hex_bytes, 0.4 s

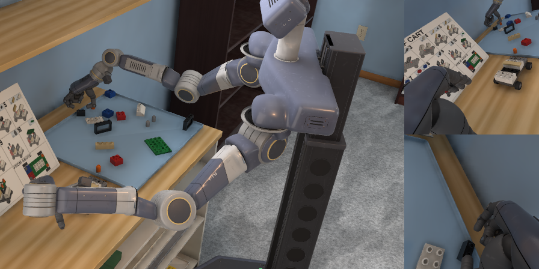R -338 1060 1779, -2 100 -1, -97 -2 -22, 25, tips 16 19 106, 17 75 108, 6 44 74, -10 40 66, -21 39 59. L -268 928 1068, 13 94 33, 45 24 -86, 96, tips 15 12 123, 21 -106 124, 4 -106 125, -13 -107 122, -28 -104 102. Base. Camera 1098, 6 53 84, 99 -11 0

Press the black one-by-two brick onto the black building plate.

77D7ED8057EC7F7845BBB800800800800800800800800800800800800800800800800800800800800800000800800800800800800800800800800800800800800800800800800
